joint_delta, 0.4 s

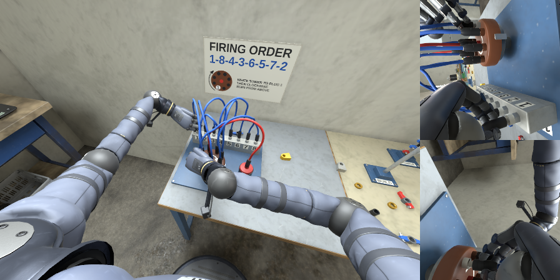R joints 51 11 -83 113 5 -69 2, 454 130 137, 71 -5 -70, 13 99 6, 7, tips 11 34 124, 25 55 125, 3 57 125, -10 43 56, -22 41 51. L joints 48 31 -28 58 95 -84 -141, 653 217 125, 61 -42 -67, 61 79 6, 8, tips 14 -34 124, 20 -59 125, 3 -56 124, -10 -43 56, -22 -42 51. Torso joints 707. Base. Camera 125 20 638, 65 16 -74, 24 -97 0

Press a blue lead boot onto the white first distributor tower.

R479522500472502557507493t509539479i494480490m502481489r500500500l501499500 L535463489379496482447492t506462480i500521491m502518490r500500500l500500500 T499 B500500500
